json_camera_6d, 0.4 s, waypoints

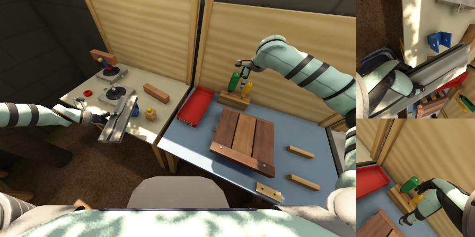R 307 -183 571, -1 58 81, 32 -77 56, 71, tips 12 -3 105, 18 81 106, 3 81 106. L -285 -12 581, 93 -29 23, 0 -62 -79, 15, tips 13 -25 104, 19 -53 105, 4 -53 106. Base. Head 0 52. Camera 1456, 0 -58 -81
{"right": {"position": [0.307, -0.183, 0.571], "rotation": [-0.947, -0.264, 0.181, 0.320, -0.767, 0.556], "gripper": 0.071, "thumb": [0.012, -0.003, 0.105], "index": [0.018, 0.081, 0.106], "middle": [0.003, 0.081, 0.106]}, "left": {"position": [-0.285, -0.012, 0.581], "rotation": [-0.371, -0.733, 0.570, 0.005, -0.615, -0.788], "gripper": 0.015, "thumb": [0.013, -0.025, 0.104], "index": [0.019, -0.053, 0.105], "middle": [0.004, -0.053, 0.106]}, "base": [0.000, 0.000, 0.000], "head": [-0.001, 0.908]}

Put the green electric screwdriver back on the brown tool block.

{"right": {"position": [0.308, -0.183, 0.571], "rotation": [-0.947, -0.264, 0.180, 0.320, -0.766, 0.558], "gripper": 0.072, "thumb": [0.012, -0.003, 0.105], "index": [0.018, 0.082, 0.106], "middle": [0.003, 0.081, 0.105]}, "left": {"position": [-0.285, -0.012, 0.581], "rotation": [-0.371, -0.734, 0.569, 0.006, -0.615, -0.789], "gripper": 0.000, "thumb": [0.017, -0.053, 0.091], "index": [0.016, -0.030, 0.094], "middle": [0.004, -0.044, 0.101]}, "base": [0.001, -0.002, -0.010], "head": [0.001, 0.906]}
